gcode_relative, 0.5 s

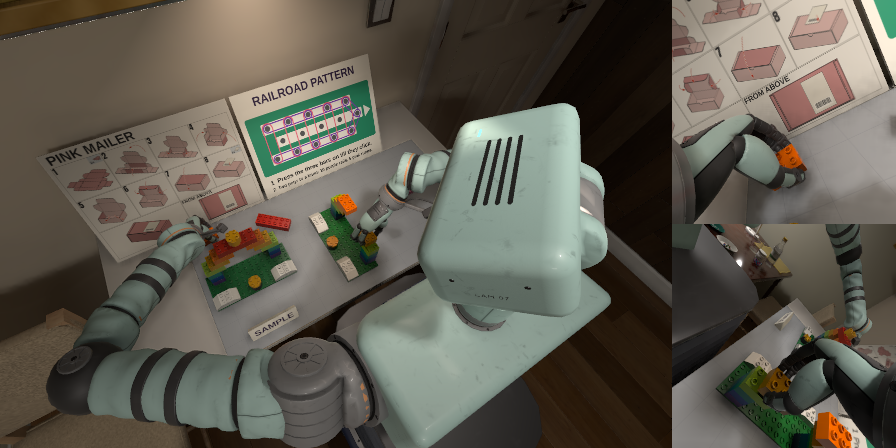R 299 -42 116, 0 -1 -100, -1 100 -1, 26, tips 13 19 104, 18 57 105, 4 57 105. L 556 297 25, 5 -30 -95, -99 -17 0, 29, tips 13 -18 105, 18 -59 106, 4 -59 106. Base. Camera 35 232 798, 42 -28 -86, -50 -86 4

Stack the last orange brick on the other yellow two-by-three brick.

T1 G91 G1 X0.6 Y-0.6 Z-7.5 A0.0 B0.0 C0.0 S11.4
T2 G91 G1 X-0.1 Y-0.1 Z1.1 A0.0 B0.0 C0.0 S10.9
T2 M100 (thumb) 2.9 -23.2 -9.5
T2 M100 (index) -0.9 15.9 -6.0
T2 M100 (middle) 0.0 7.9 -2.8
